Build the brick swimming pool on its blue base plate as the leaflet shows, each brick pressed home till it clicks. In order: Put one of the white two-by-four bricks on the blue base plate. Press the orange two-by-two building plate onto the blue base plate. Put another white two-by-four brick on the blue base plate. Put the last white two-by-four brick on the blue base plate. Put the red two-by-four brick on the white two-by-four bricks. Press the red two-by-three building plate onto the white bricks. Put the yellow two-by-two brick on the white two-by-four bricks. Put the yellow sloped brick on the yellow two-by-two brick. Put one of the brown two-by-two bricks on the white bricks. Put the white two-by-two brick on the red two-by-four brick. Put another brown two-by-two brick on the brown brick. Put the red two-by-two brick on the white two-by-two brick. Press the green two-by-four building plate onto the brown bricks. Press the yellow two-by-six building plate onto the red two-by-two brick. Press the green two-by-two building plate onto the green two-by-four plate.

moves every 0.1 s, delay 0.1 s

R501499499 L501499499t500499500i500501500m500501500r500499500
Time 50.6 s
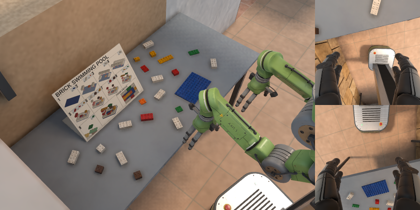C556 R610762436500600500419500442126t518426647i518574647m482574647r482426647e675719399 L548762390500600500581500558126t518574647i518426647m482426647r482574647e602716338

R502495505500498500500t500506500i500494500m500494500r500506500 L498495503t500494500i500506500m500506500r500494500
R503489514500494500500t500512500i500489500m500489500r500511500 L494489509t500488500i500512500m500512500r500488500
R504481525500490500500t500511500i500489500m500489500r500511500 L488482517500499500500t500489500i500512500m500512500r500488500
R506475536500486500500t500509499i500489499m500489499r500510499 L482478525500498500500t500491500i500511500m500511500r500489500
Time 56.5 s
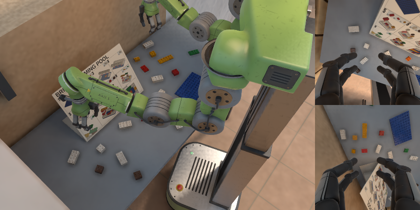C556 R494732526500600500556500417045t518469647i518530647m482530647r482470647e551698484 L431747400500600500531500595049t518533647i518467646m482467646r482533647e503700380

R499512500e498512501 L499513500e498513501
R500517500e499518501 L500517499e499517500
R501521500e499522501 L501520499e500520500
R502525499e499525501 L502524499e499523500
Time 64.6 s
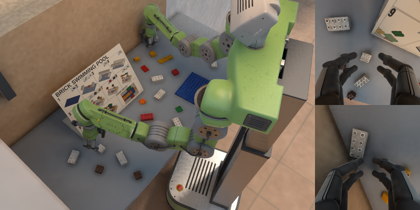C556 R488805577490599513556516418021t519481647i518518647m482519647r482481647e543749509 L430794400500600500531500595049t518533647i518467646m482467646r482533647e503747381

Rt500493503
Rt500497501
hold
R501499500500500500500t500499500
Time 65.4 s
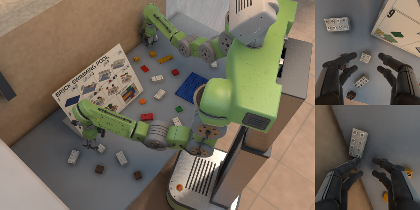C556 R488805578490599513555516418025t518478648i518519647m482519647r482481647e543749510 L430794400500600500531500595049t518533647i518467646m482467646r482533647e503747381

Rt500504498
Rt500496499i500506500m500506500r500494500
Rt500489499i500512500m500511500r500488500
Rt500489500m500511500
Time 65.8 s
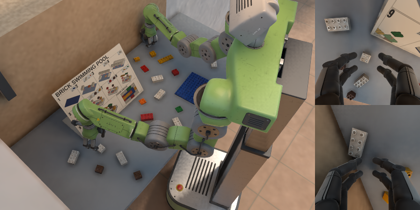C556 R488805577490599513556516418031t518476647i518523647m482523647r482477647e543749509 L430793400500600500531500595049t518533647i518467646m482467646r482533647e503747381

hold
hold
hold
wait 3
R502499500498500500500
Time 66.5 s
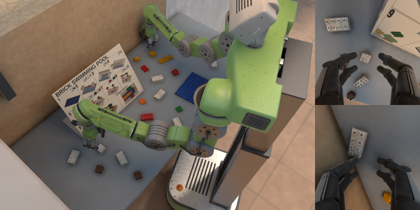C556 R488805577490599513556516418045t518470647i518530647m482531647r482469647e543749509 L430793400500600500531500595049t518533647i518467646m482467646r482533647e503747381

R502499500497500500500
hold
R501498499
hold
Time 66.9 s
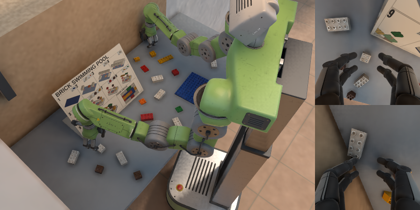C556 R488805577490599510556514418045t518470647i518530647m482531647r482469647e543748511 L430793401500600500531500595049t518533647i518467646m482467646r482533647e503747381

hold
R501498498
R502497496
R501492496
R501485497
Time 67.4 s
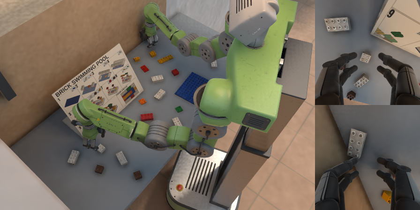C556 R488804577490599510556514418045t518470647i518530647m482531647r482469647e543748510 L430793401500600500531500595049t518533647i518467646m482467646r482533647e503747381

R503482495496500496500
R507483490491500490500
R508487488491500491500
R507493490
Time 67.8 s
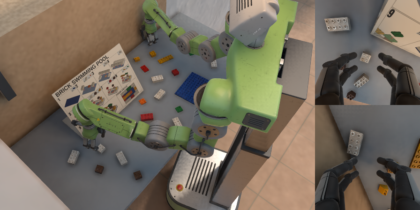C556 R490797574498600502556503417045t518469647i518530647m482531647r482469647e540742513 L430793400500600500531500595049t518533647i518467646m482467646r482533647e503747381

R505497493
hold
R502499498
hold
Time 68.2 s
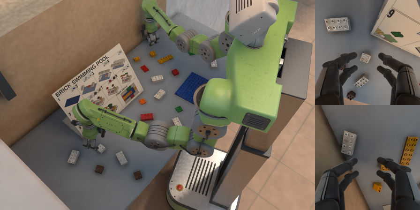C556 R492796572500600500556500417045t518469647i518530647m482531647r482469647e541743512 L430793400500600500531500595049t518533647i518467646m482467646r482533647e503747381

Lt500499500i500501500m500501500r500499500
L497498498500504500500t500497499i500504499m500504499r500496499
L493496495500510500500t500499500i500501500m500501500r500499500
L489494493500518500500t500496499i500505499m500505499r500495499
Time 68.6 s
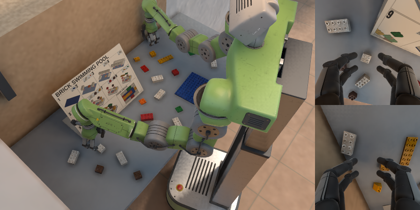C556 R492796572500600500556500417045t518469647i518530647m482531647r482469647e541743512 L428793400500600500538500592045t518531646i518470646m482470646r482531646e502746381

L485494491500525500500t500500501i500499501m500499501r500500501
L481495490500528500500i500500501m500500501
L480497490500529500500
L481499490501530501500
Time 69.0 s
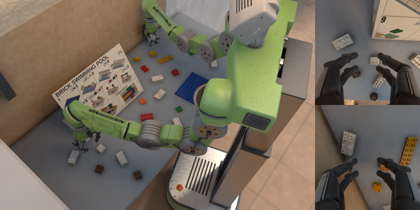C556 R492796572500600500556500417045t518469647i518530647m482531647r482469647e541743512 L420791396501600500572500570045t518531647i518469647m482469647r482531647e494744380

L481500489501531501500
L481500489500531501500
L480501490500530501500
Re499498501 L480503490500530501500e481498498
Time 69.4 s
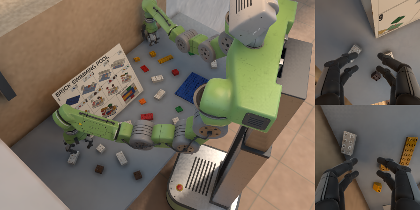C556 R492796572500600500556500417045t518469647i518530647m482531647r482469647e541743512 L411792392501600500596499530045t518531647i518470647m482470647r482531647e486742379

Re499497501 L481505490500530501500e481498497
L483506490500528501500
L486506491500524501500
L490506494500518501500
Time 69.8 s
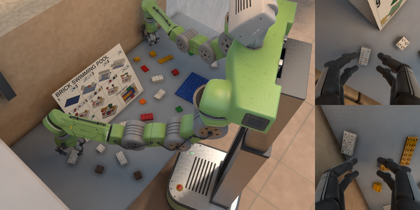C556 R492796572500600500556500417045t518469647i518530647m482531647r482469647e541743512 L403795388500600500599500488045t518531647i518470647m482470647r482531647e479741378

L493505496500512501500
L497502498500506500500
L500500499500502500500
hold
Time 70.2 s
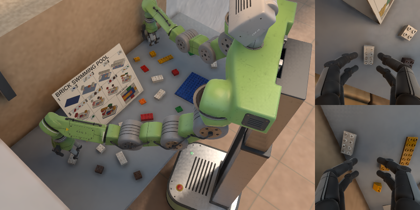C556 R492796572500600500556500417045t518469647i518530647m482531647r482469647e541743512 L401796387501600500597499477045t518531647i518470647m482470647r482531647e477739377

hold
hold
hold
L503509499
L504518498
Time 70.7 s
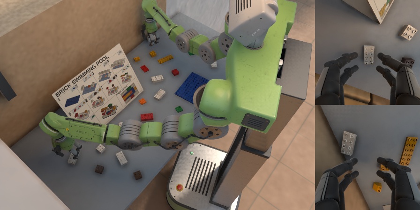C556 R492796572500600500556500417045t518469647i518530647m482531647r482469647e541743512 L401798387500600500597500477045t518531647i518470647m482470647r482531647e478740377

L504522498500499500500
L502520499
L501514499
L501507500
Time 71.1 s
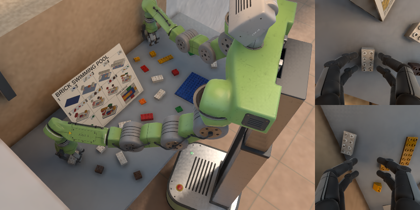C556 R492796572500600500556500417045t518469647i518530647m482531647r482469647e541743512 L402806387501600500597499477045t518531647i518470647m482470647r482531647e478742377

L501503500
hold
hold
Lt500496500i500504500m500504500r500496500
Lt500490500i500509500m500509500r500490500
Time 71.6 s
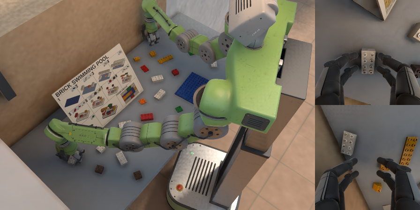C556 R492796572500600500556500417045t518469647i518530647m482531647r482469647e541743512 L402807387500600500597500477044t518530647i518470647m482470647r482530647e479743377

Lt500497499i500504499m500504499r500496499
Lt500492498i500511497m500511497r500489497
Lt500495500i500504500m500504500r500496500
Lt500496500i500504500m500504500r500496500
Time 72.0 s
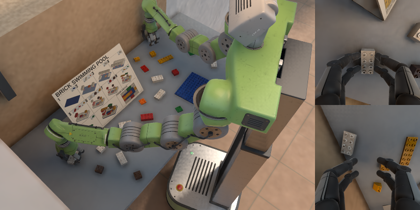C556 R492796572500600500556500417045t518469647i518530647m482531647r482469647e541743512 L402807387500600500597500477029t518523646i518478646m482478646r482522646e479743377

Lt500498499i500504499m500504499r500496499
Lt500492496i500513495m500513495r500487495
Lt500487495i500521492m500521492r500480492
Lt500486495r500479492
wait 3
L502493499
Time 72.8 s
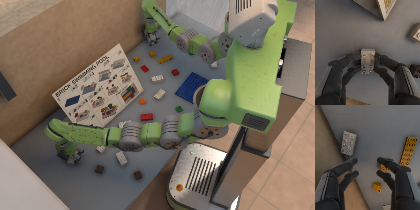C556 R492796572500600500556500417045t518469647i518530647m482531647r482469647e541743512 L402807387500600500597500477026t518522646i518479646m482479646r482521646e479743377

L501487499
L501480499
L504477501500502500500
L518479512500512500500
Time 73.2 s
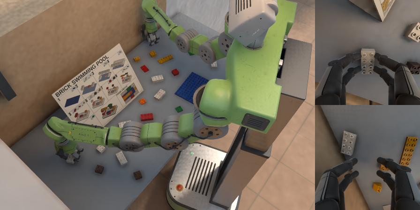C556 R492796572500600500556500417045t518469647i518530647m482531647r482469647e541743512 L402801387500600500597500477026t518522646i518479646m482479646r482521646e479742377

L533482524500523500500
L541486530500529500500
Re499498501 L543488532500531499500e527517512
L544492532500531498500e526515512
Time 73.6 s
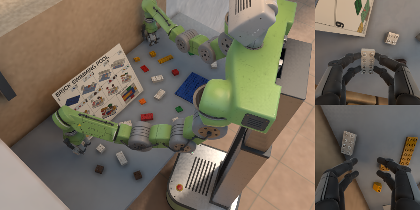C556 R492796572500600500556500417045t518469647i518530647m482531647r482469647e541743512 L416794397498600500583501445026t518522646i518479646m482479646r482521646e492750382

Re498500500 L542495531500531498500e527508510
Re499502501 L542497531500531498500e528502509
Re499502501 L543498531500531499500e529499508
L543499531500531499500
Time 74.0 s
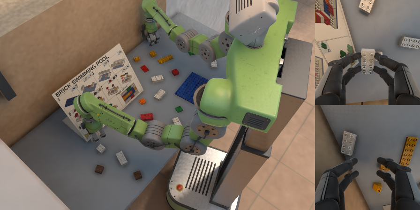C556 R492796572500600500556500417045t518469647i518530647m482531647r482469647e541743512 L434791411499600500550500413026t518522646i518479646m482479646r482521646e506753385

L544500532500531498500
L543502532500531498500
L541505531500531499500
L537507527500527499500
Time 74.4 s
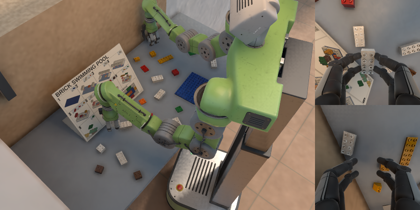C556 R492796572500600500556500417045t518469647i518530647m482531647r482469647e541743512 L453791425499600500505500400026t518522646i518479646m482479646r482521646e517755387

L531508521500522499500
L523507515501516499500
L515504510501510499500
L508502505500505499500
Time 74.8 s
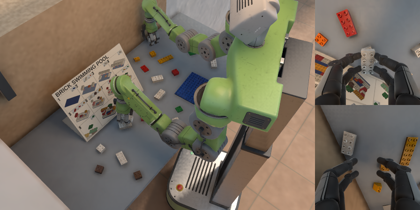C556 R492796572500600500556500417045t518469647i518530647m482531647r482469647e541743512 L465794434499600500475500403026t518522646i518479646m482479646r482521646e522758388

L503501500500502499500
hold
L500499499
B500500499
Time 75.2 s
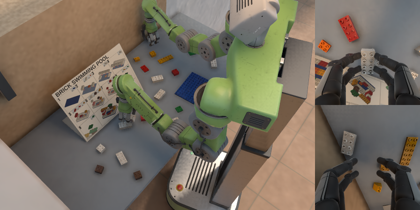C556 R492796572500600500556500417045t518469647i518530647m482531647r482469647e541743512 L466795435500600500472500404026t518522646i518479646m482479646r482521646e522758388

B496498490
B489495474
B482492458
B476490446
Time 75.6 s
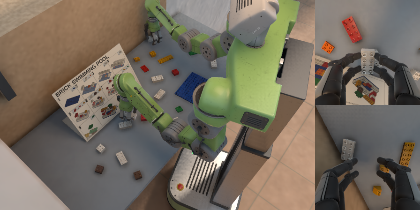C556 R503796576501600500552500414045t518469647i518530647m482531647r482469647e553743515 L470795441501600500467500406026t518522646i518479646m482479646r482521646e526758393

B473489438
B472489437
B475490442
B480492452
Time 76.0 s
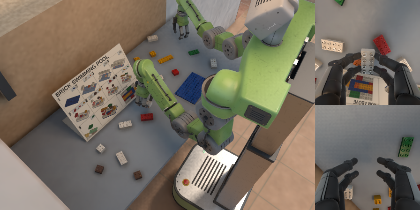C556 R550796588500600500535500406045t518469647i518530647m482531647r482469647e586743518 L493794461500600500450500413026t518522646i518479646m482479646r482521646e537758403

B486494467
B493497484
hold
hold
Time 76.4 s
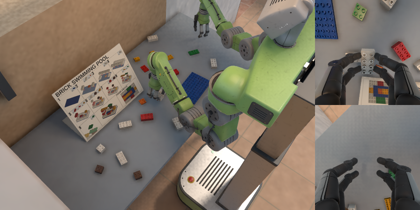C556 R570796589499600500527500404045t518469647i518530647m482531647r482469647e597743518 L502795468500600500443500418026t518522646i518479646m482479646r482521646e540758406

hold
hold
hold
hold
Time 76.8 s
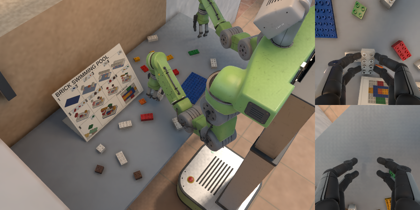C556 R569796590500600500527500404045t518469647i518530647m482531647r482469647e597743518 L502795468500600500443500418026t518522646i518479646m482479646r482521646e540758406

hold
hold
L510496501
Re499500501 L523493503e510492496
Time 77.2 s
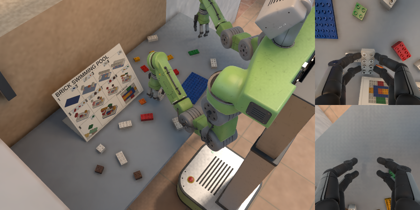C556 R570796590500600500527500404045t518469647i518530647m482531647r482469647e597743518 L502795468500600500443500418026t518522646i518479646m482479646r482521646e541757406

Re499501501 L538496505e515489493
Re499501501 L548500508e518489492
R501499498e499501501 L552506509e517491492
L552511509
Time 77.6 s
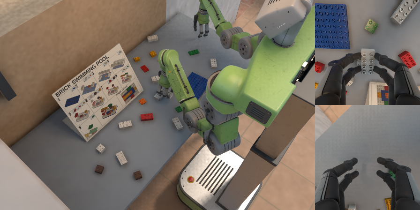C556 R570796589500600500527500404045t518469647i518530647m482531647r482469647e597744518 L520794471500600500443500418026t518522646i518479646m482479646r482521646e549753402

L545514508
L536516506
L525514503
L516510502
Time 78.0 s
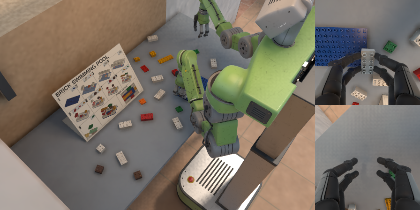C556 R570796590500600500527500404045t518469647i518530647m482531647r482469647e597744518 L538800475500600500443499418026t518522646i518479646m482479646r482521646e553755401

L508505500
hold
hold
hold
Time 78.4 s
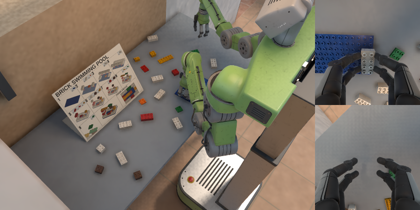C556 R570796590500600500527500404045t518469647i518530647m482531647r482469647e597744518 L541802475500600500443500418026t518522646i518479646m482479646r482521646e553755400

hold
hold
L499499499
hold
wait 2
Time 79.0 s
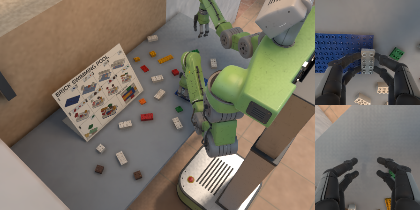C556 R570796590500600500527500404045t518469647i518530647m482531647r482469647e597744518 L541802475500600500443500418026t518522646i518479646m482479646r482521646e553755400

L500501499t500480492i500529487m500530486r500470486
L501504499t500474488i500536481m500537480r500463480
L501505499r500462480
L501504500
L501502500m500536481r500463480
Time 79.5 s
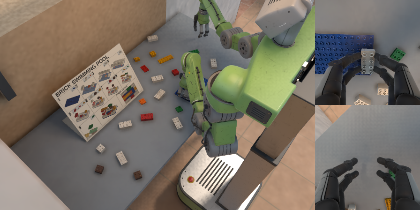C556 R570796590500600500527500404045t518469647i518530647m482531647r482469647e597744518 L541804475500600500443500418025t518521646i518480645m482480645r482521646e553756400

hold
hold
L500500498500499500500
L501501498
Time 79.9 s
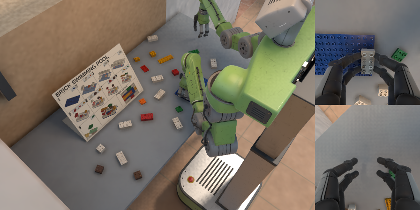C556 R570796590500600500527500404045t518469647i518530647m482531647r482469647e597744518 L541805476500600500444500417025t518521646i518480645m482480645r482521646e553756400

L501502498
L500503498
L500506498
L500510498
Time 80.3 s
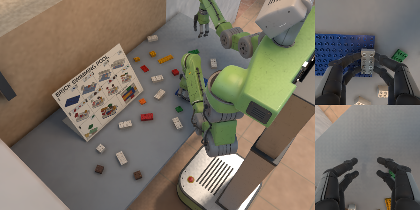C556 R570796589500600500527500404045t518469647i518530647m482531647r482469647e597744518 L542805475500600500444500417025t518521645i518480645m482480645r482521645e553756400

L500513498
L500515497t500473487i500537480m500537480r500462480
L500513497
Li500538479m500539479r500461479
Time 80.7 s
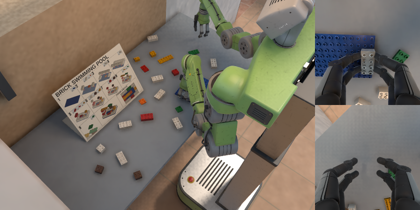C556 R570796589500600500527500404045t518469647i518530647m482531647r482469647e597744518 L542806475500600501444501417024t518521645i518480645m482480645r482520645e553757400

Lt500472486i500539478m500539478r500460478
hold
Lm500540478r500460477
Lt500471486i500540477m500540477r500459477
L500511497t500470485i500541476m500541476r500458476
L500505497
L500499498t500477490i500533484m500533484r500466484
L499498498t500492497i500512496m500513496r500488496
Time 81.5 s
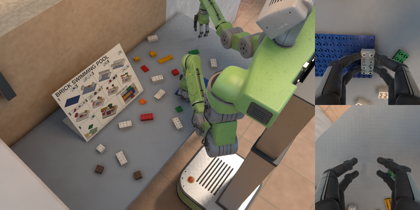C556 R570797590500600500527500404045t518470647i518530647m482531647r482469647e597744518 L542806475500600500444500417025t519521645i518480645m482480645r482520645e553757400

Lt500501500i500500501m500500501r500500501
Lt500501500i500499500m500499500r500501500
L501499498t500501500i500499500m500499500r500501500
Lt500501499i500499499m500499499r500501499
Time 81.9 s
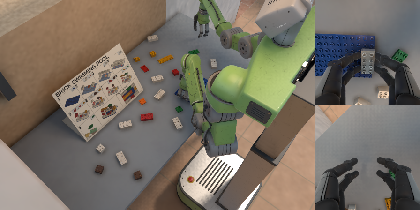C556 R570796589500600500527500404045t518469647i518530647m482531647r482469647e597744518 L541806475500600500444500417030t519523646i518478646m482477646r482523646e553757400

hold
Lm500499499
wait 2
L500493499
L500487499
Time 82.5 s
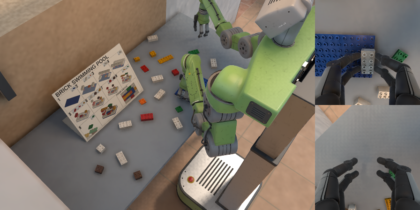C556 R570796590500600500527500404045t518469647i518530647m482531647r482469647e597744518 L541806475500600500444500417031t519524645i518477645m482476645r482524645e553756400

L500482499i500499500r500501500
L500481499t500501501i500497501m500498501r500502501
L500487499t500502501m500497501r500503501
Lt500503502i500497501
